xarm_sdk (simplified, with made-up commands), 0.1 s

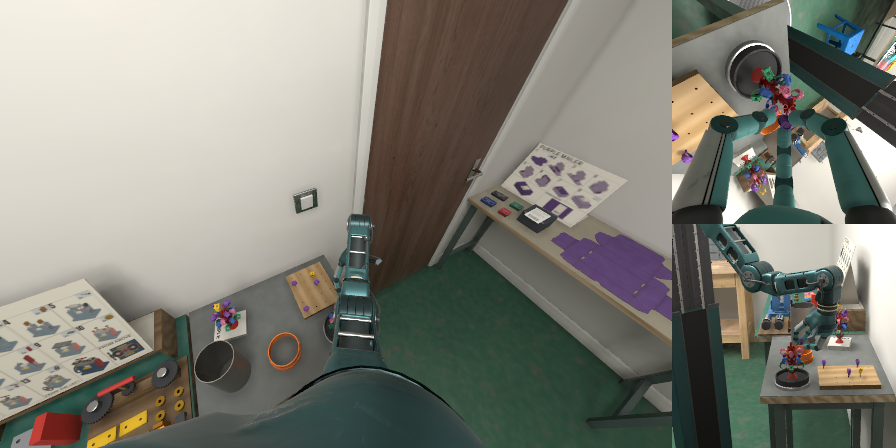R 447 115 170, -71 -3 -71, -71 -2 71, 17, tips 0 -20 152, 13 8 153, -13 7 154. Base. Head 20 47. Camera 105 27 880, 64 23 -73, 34 -94 0
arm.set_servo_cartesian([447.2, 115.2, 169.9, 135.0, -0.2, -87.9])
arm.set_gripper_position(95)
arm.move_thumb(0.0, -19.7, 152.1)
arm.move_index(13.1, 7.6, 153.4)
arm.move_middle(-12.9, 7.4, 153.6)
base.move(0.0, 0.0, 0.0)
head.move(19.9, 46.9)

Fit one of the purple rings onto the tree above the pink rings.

arm.set_servo_cartesian([439.7, 115.9, 162.6, 136.5, -1.4, -85.8])
arm.set_gripper_position(11)
arm.move_thumb(0.0, -19.9, 152.2)
arm.move_index(9.3, 5.7, 151.9)
arm.move_middle(-8.6, 4.9, 151.6)
base.move(0.2, 0.0, 0.0)
head.move(20.1, 47.0)
